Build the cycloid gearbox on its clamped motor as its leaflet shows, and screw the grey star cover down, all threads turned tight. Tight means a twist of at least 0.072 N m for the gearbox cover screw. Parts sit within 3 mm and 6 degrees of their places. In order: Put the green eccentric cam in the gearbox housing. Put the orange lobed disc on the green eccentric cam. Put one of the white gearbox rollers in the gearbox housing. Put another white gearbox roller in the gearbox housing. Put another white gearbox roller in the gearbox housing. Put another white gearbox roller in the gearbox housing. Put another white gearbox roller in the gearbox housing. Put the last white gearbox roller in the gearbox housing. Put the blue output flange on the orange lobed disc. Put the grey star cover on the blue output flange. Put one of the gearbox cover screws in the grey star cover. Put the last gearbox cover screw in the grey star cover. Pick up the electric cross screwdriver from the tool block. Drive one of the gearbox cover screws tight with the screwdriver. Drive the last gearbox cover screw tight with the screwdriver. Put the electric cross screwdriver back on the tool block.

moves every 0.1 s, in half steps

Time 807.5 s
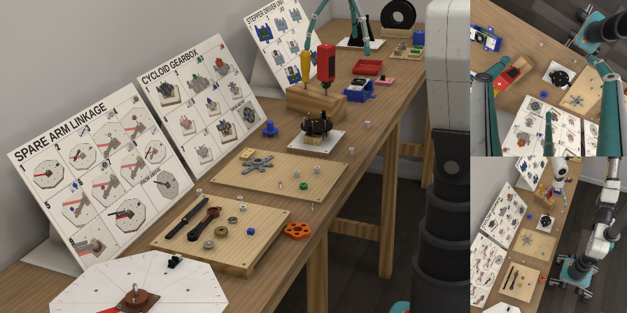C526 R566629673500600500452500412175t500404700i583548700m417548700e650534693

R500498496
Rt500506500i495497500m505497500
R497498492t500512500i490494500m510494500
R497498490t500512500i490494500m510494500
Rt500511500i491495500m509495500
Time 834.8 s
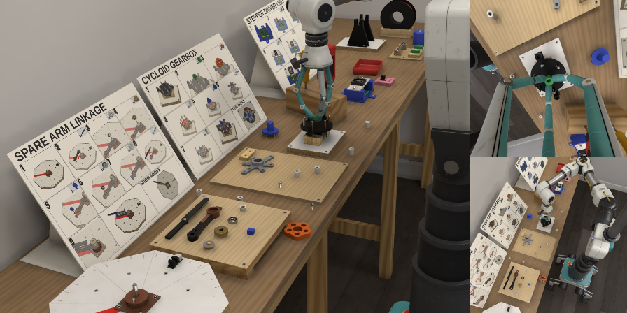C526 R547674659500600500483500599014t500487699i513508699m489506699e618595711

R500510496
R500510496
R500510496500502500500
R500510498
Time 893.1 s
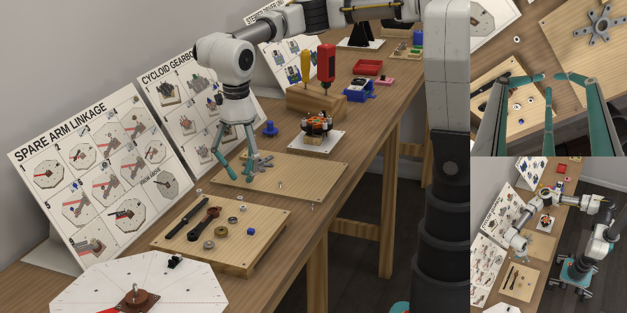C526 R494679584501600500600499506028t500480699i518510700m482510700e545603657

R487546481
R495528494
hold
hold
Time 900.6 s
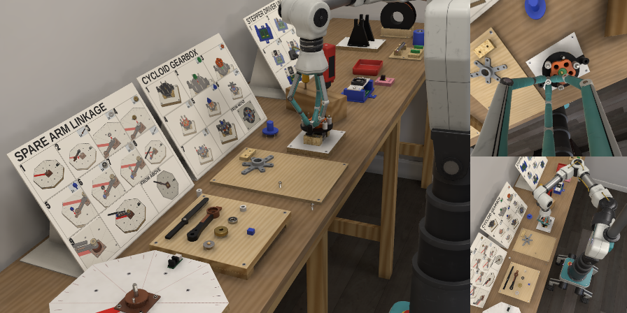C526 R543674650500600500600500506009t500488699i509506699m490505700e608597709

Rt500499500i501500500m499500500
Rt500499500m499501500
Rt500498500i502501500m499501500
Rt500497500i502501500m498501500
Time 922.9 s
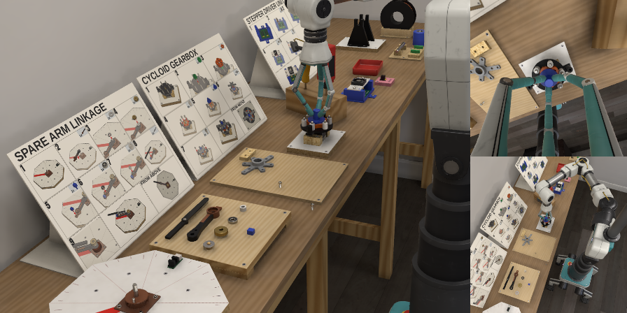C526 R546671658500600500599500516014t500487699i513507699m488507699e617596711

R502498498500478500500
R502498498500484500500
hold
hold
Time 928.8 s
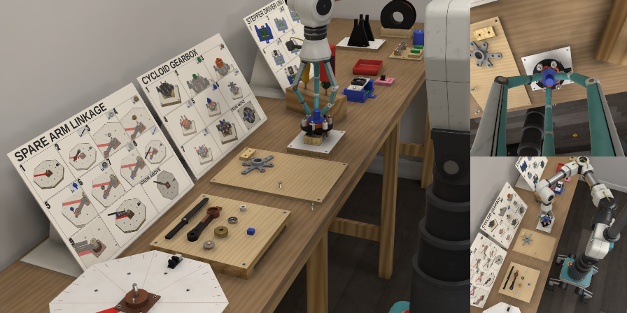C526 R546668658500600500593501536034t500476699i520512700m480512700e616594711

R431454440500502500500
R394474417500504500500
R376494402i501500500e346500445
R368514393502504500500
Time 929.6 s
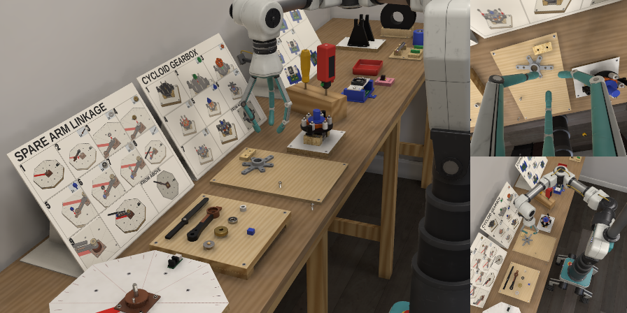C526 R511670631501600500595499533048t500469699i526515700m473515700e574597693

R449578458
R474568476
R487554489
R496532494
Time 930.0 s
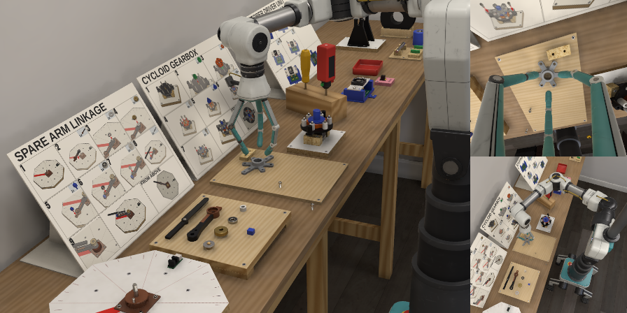C526 R504682626501600500595499531048t500469699i526515700m473515700e568603687

hold
hold
hold
hold
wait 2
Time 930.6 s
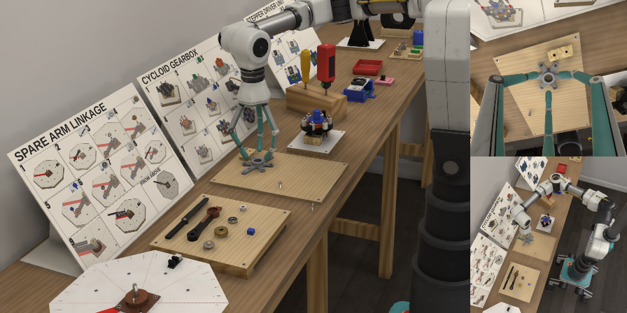C526 R504684626500600500595500531048t500469699i526515700m473515700e568604687

R502510496
R502522496500502500500
R502530496
R500528498
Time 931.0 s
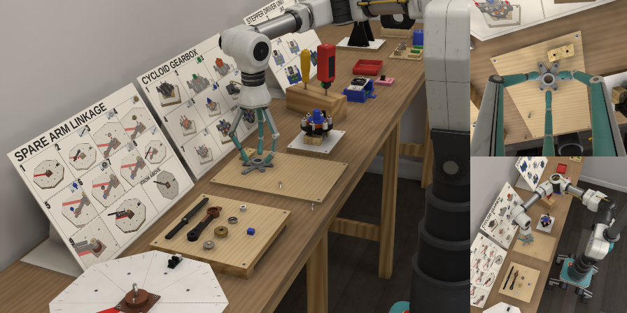C526 R504687626500600500595500531048t500469699i526515700m473515700e568605687

R500518498
hold
hold
hold
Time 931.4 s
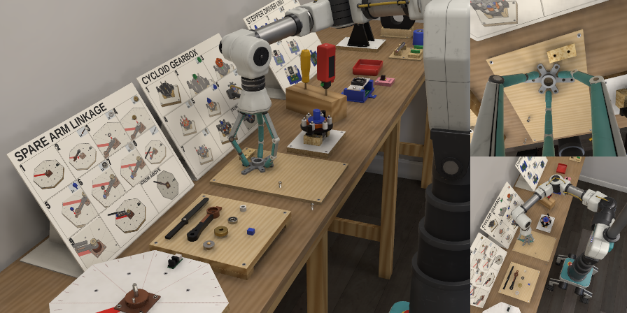C526 R504689626500600500595500530048t500469699i526515700m473515700e568607687

hold
Rt500504500i496498500m505497500
hold
Rt500504500i496498500
Rt500504500i496497500m505497500
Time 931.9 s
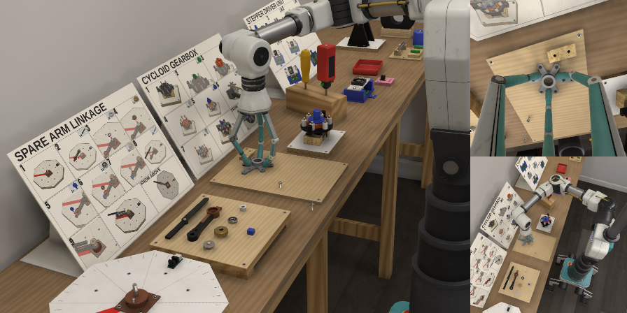C526 R504689626500600500595500530038t500474699i522513699m478513700e568607687

Rt500504500i496497500
Rt500504500i496498500m505497500
Rt500504501i496498500m505497500
Rt500504501i495498500
Rt500499500m501500500
Rt500504498i495497498m506497498
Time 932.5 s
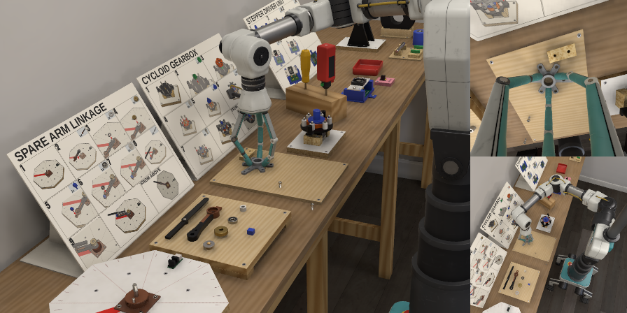C526 R504689626500600500595500531030t500478700i518510700m482510700e568607687

Rt500511496i487493495m514492495
Rt500517495i480489492m522488491
Rt500517495i478488492m523487491
Ri478488491
hold
Rm523488491
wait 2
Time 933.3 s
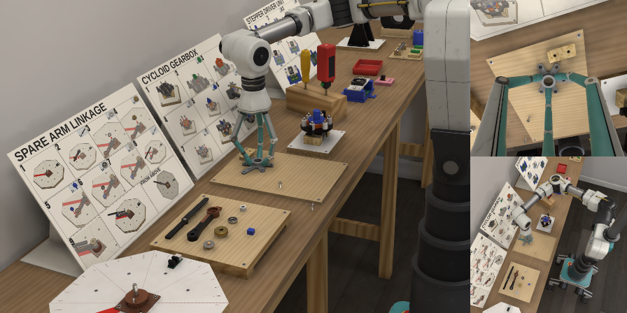C526 R504689626500600500595500530027t500480699i518510700m483510700e568607687

R502476498500498500500
R504452500500496500500
R511424507500492502500
R525406516500490502500
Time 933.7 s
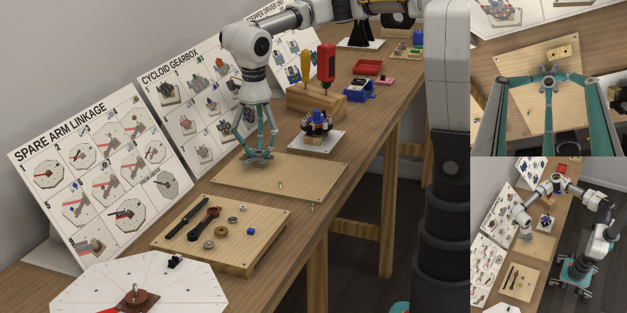C526 R505682626500600500594500533027t500480699i518510699m483510700e569604688

R548396532500486500500i478489492
R568394550500484500500
R591408566500484498500
R606424579500482498500e611458571
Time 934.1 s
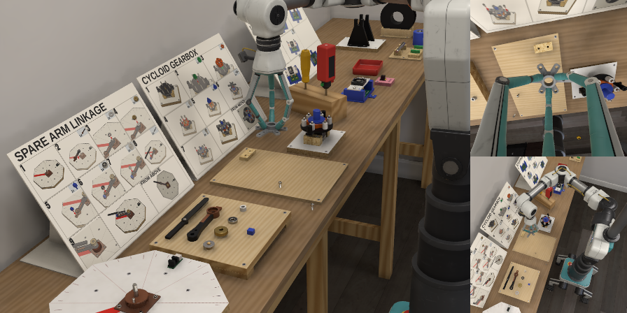C526 R516666635499600500591501541027t500481699i518510700m483510700e578596696

R613446585502482498500
R615462586500482498500
R610478579500484498500
R600490572500486498500
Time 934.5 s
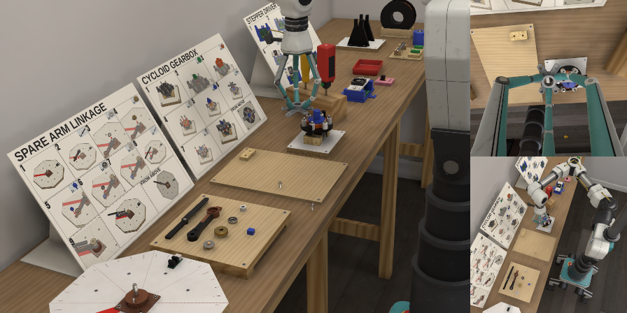C526 R535660649499600500587501550027t500481699i518510700m483510700e599591707

R585502561500488498500t500514496i477489491
R568512548502490498500
R546520532502492498500
R527522516
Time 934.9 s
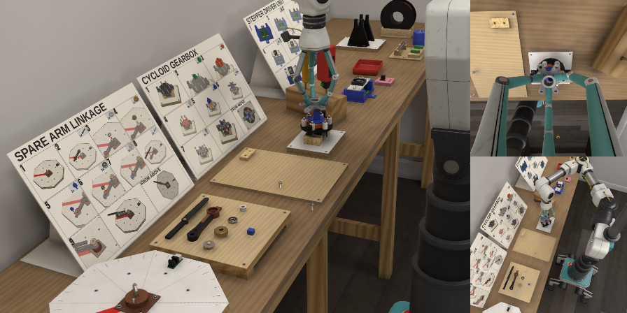C526 R545662657499600500584500555027t500481699i518510699m483510700e615592711

R513518507
hold
R502502498
hold
hold
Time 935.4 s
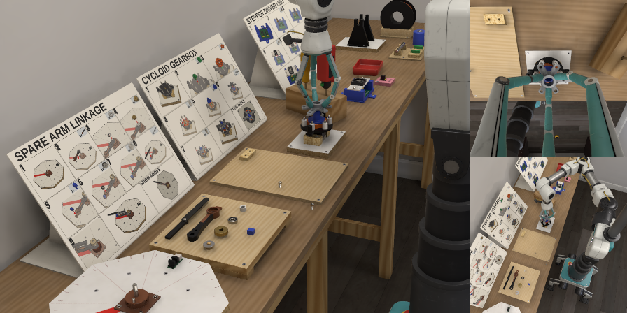C526 R547664658500600500584500555027t500481699i518510699m483510700e617593711

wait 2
R500500498
R498504498
R498508498i477490491m523488491
R498512496
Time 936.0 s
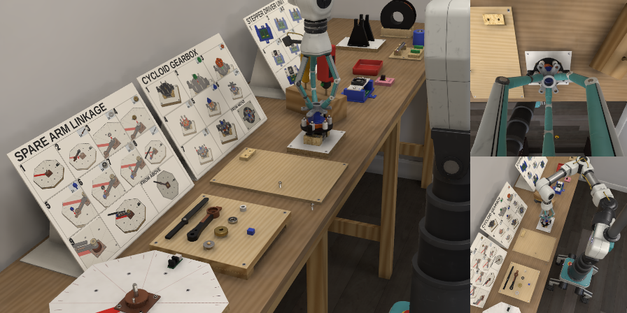C526 R546665658500600500584500555027t500481699i518510699m483510700e617593711

R500512496
R500512496
R500512498
R500514498
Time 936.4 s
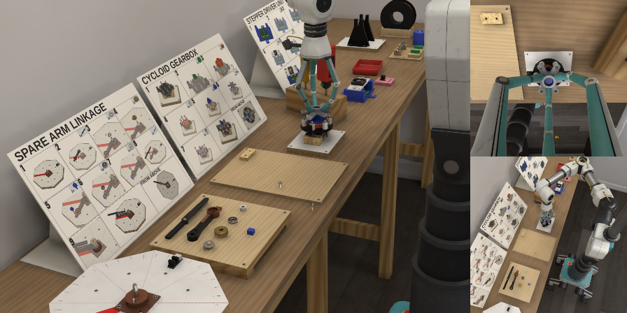C526 R546667658500600500584500555027t500481699i517510699m483510700e616594711

R500514498
R500514496
R500512496
R502512496
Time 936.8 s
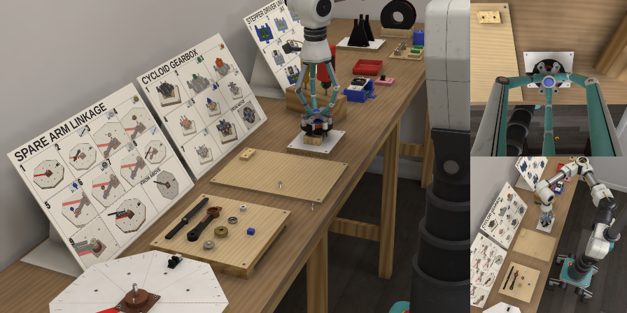C526 R546670658500600500584500555027t500481699i517510699m483510700e616595711

R502510498
hold
hold
Rm524488490
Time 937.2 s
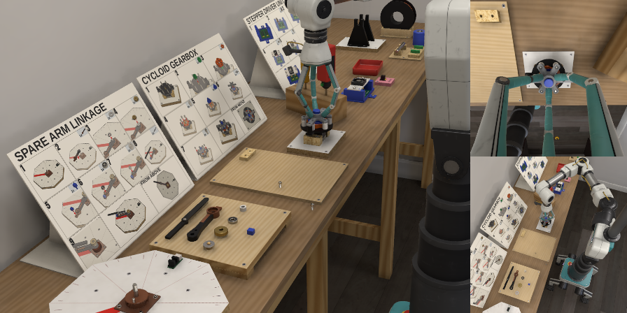C526 R546671658500600501584500555026t500481699i517511699m483510700e617596711

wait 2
Rt500507498i487494496m514493495
Rt500501500i499499500m501499500
Rt500499500i501500500m499500500
Rt500499500i502501500m499501500
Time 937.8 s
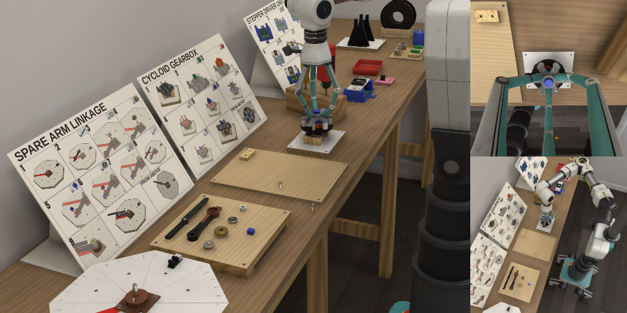C526 R546671658500600501584500555030t500479699i518511699m481511700e617596711

Rt500498500i502501500m499501500
Rt500498500i502501500m498501500
Rt500496500i503502500m497502500
R500498496t500498500m496502500
Rt500498500i502501500
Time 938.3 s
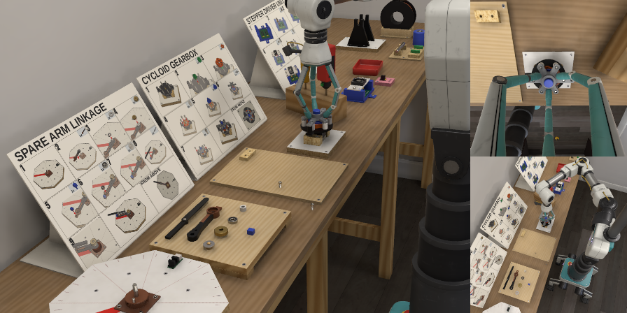C526 R546671658500600500584500555038t500475699i521514699m477513700e617596711

Rt500499500m499500499
Ri501500500
hold
R500496498
R500492498
R500484498
R502478496t500499500
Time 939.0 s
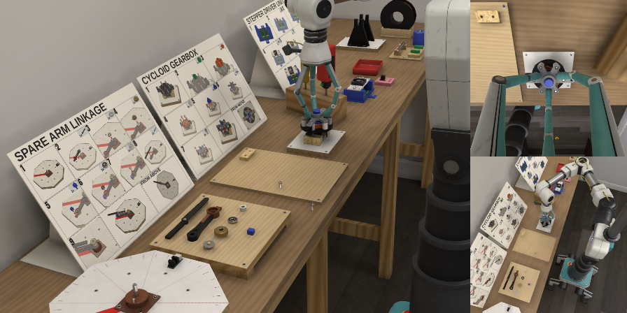C526 R546671658500600500584500555039t500474699i522514699m477513699e617596711

R502478496e512486505
R500484496
R500490498
hold
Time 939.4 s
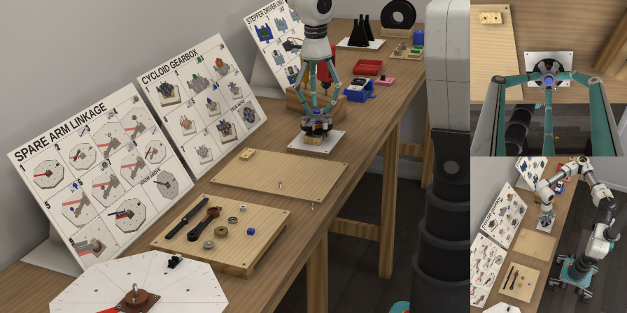C526 R546668658500600500584500555040t500473699i522514699m477513699e617594711

hold
hold
R495480486t500504500i496497500m504498500
R486464469t500509500
R471458435t500504500
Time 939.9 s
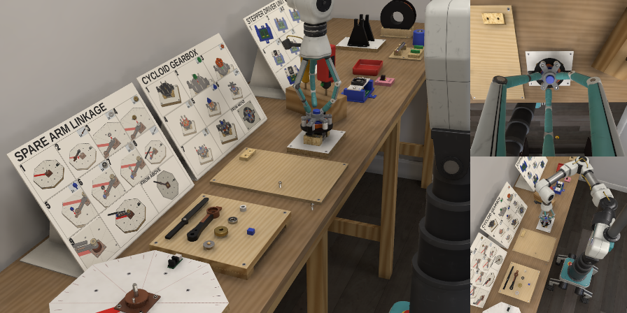C526 R546666656500600500584500555033t500477699i520512699m480512699e615593711

R458466404t500504500i496497500m504498500
R444480373t500502500i496498500m504498500
R436490354i497498500e356500448
R432502344t500504499i495497498m505497498e345504429
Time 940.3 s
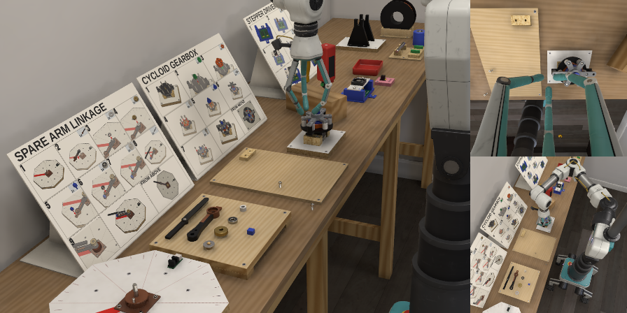C526 R537662639500600500584500555023t500482699i515509699m484509699e595593705

R431512340t500501500i500499500m501499500e350508418
R433526342t500504499i495497499m505497499e359518406
R434536346498500502500t500499501i502501501m498501501e374524399
R441552359
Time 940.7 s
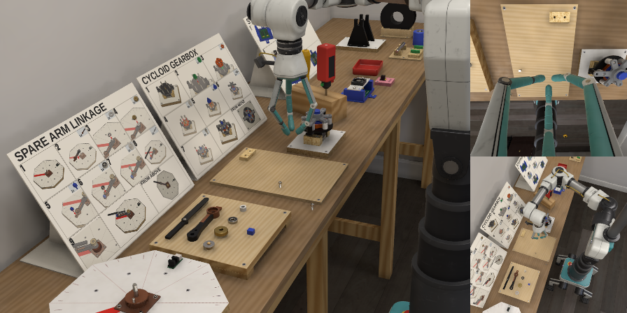C526 R525665614501600501584499555016t500485699i512507699m488507698e569594690

R448562377
R461570409
R473572436
R487564463
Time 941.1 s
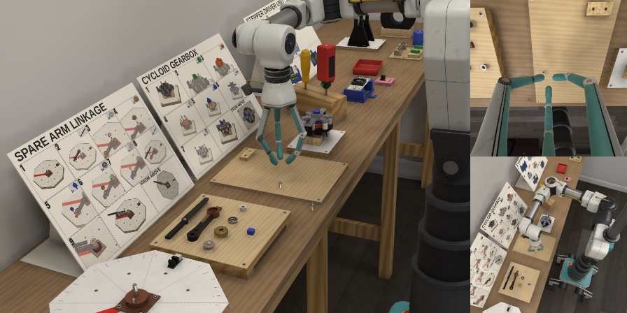C526 R518676597500600500584500555021t500483700i515508699m485509699e557601676

R495550482
R499530492
hold
hold
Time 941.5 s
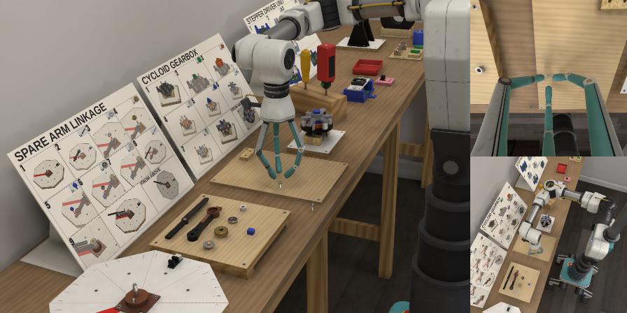C526 R517683595500600500584500555021t500483700i515508699m485509699e556605675

hold
hold
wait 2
R500506498
R500514498
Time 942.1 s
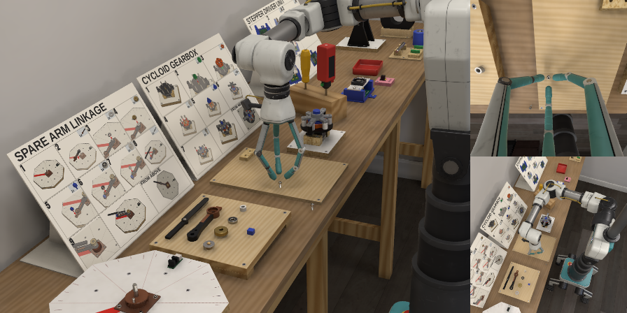C526 R517684595500600500584501555021t500483700i515508699m485509699e556605675

R500520498
R502520496
R502518496
R500514496
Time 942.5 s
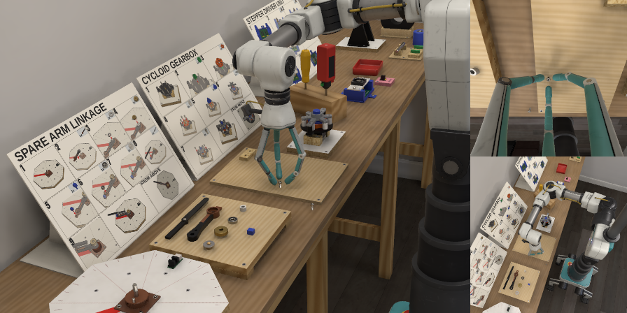C526 R517687595500600500584500555021t500483700i515508699m485509699e557607674

R500512498
R500510498
hold
hold
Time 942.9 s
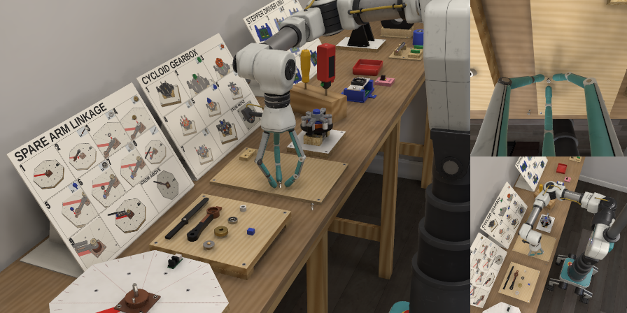C526 R517689595500600500584501555021t500483700i515508699m485509699e557608674

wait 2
Rt500505500i496498501m503498501
hold
Rt500505500i496498500m504498500
Rt500505500i494497500m505497500
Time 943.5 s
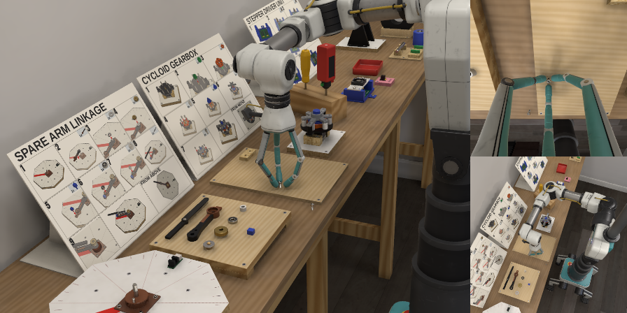C526 R517689595500600500584501555013t500488700i511506700m488507700e557608674

Rt500505500m505497500
Rt500505500i495497500m504497500
Rt500501499i498499499m502499499
Rt500504498i493496497m506496497
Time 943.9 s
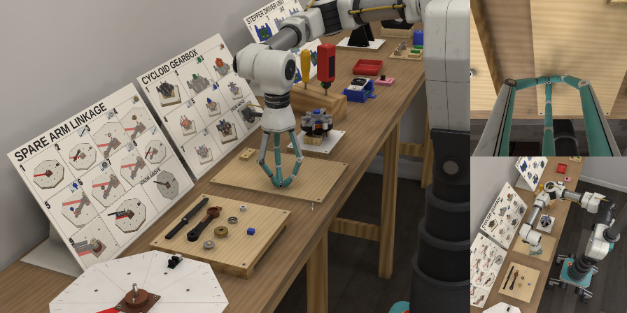C526 R517689595500600500584501555006t500492700i508505701m491505700e557608674

hold
Rm506497498
hold
hold
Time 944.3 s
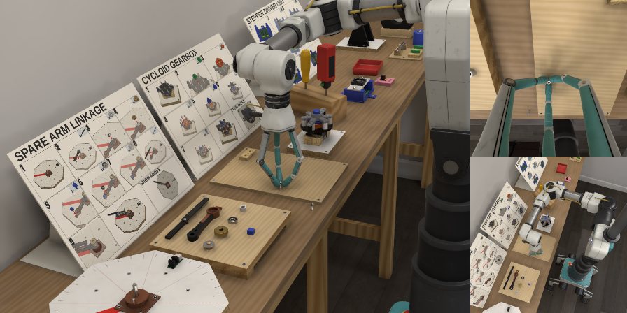C526 R517689595500600500584501555005t500492699i507504700m491505699e557608674

R502476500
R504450502
R509422517
R519408538
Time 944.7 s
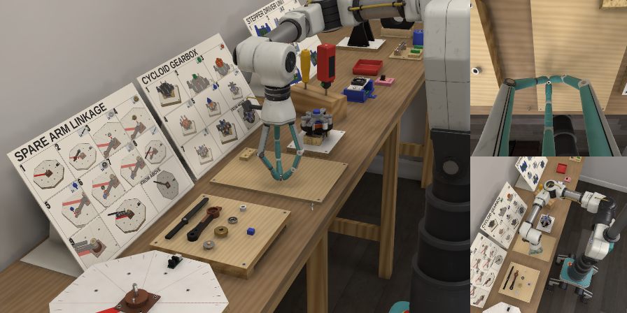C526 R517683596499600500584501555005t500492699i507504700m491505700e557605676

R533404567
R545408594
R555422615
R562436627502500498500
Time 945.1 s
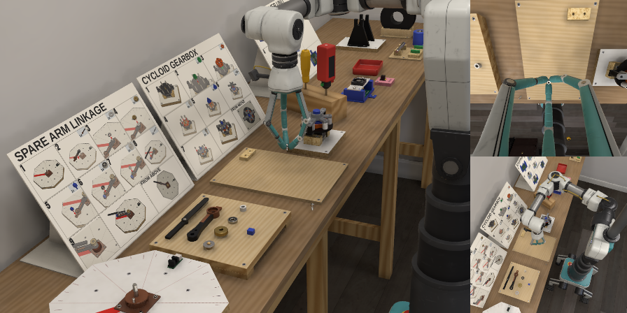C526 R524668609499600499584501555005t500492699i507504700m491505700e567597688

R565450634
R567462638
R569474640
R569482640e659484573
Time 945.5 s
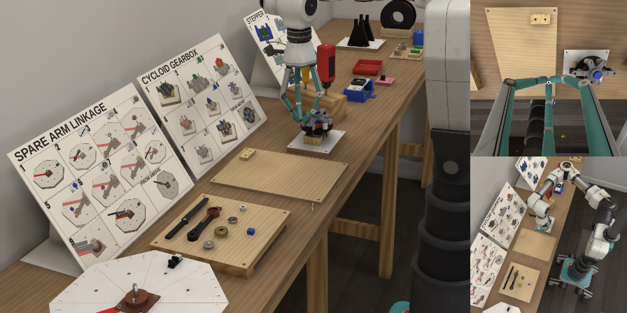C526 R534662632499600500584501555005t500492699i507504700m491505700e589593703

R569490640
R567498636
R562506627
R555514613
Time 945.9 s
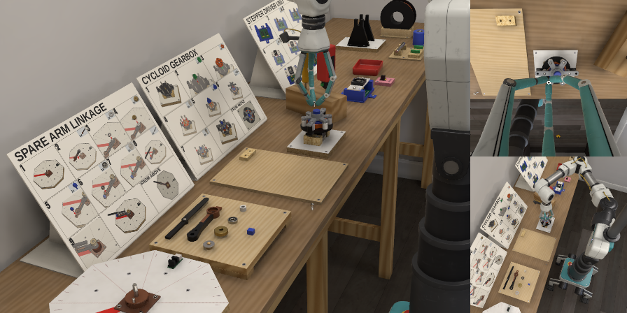C526 R545661655500600500584500555005t500492699i507504700m491505700e614592711

R545522592
R536530571
R524532546m505496498
R514530525
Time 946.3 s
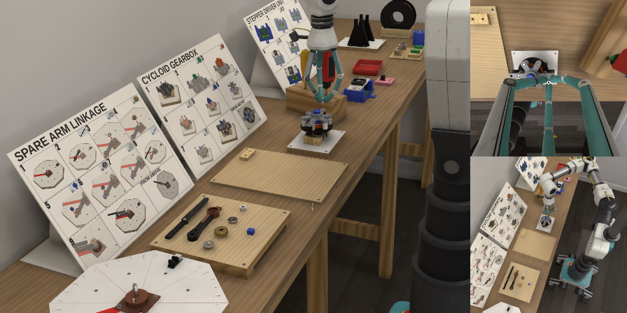C526 R552666669500600500584500555005t500492699i507504700m491505700e629593712

R505520508
hold
R500502498
hold
